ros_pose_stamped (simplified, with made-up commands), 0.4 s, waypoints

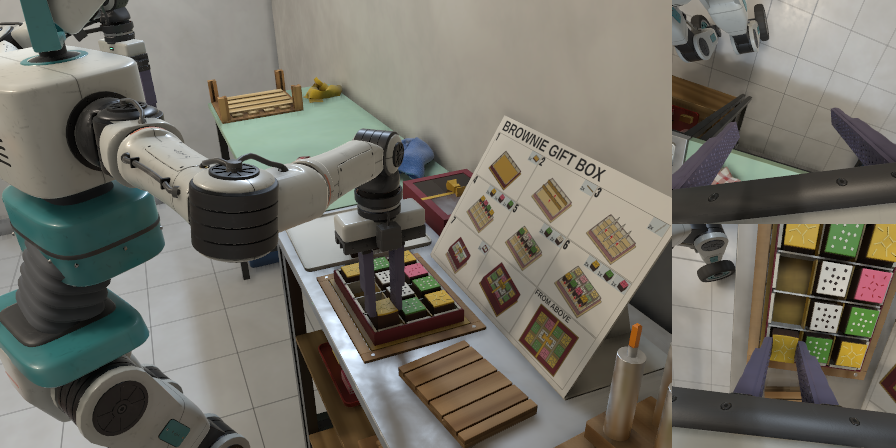R 283 -484 58, 0 0 -100, 88 -47 0, 33. L 330 290 237, 0 0 -100, 0 100 0, 128. Base. Camera -307 -999 620, 62 64 -47, 69 -72 -8
right_pose: {position: {x: 0.2826, y: -0.4837, z: 0.0585}, orientation: {x: 0.857, y: 0.516, z: -0.002, w: 0.000}}
right_gripper: {position: 0.0328}
left_pose: {position: {x: 0.3299, y: 0.2904, z: 0.2366}, orientation: {x: 0.000, y: -1.000, z: 0.001, w: 0.001}}
left_gripper: {position: 0.1280}
base: {forward: 0.0000, left: 0.0000, turn_left: 0.000}

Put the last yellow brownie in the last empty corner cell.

right_pose: {position: {x: 0.2821, y: -0.4834, z: 0.0435}, orientation: {x: 0.857, y: 0.516, z: -0.001, w: 0.001}}
right_gripper: {position: 0.0388}
left_pose: {position: {x: 0.3300, y: 0.2906, z: 0.2366}, orientation: {x: 0.000, y: -1.000, z: 0.001, w: 0.001}}
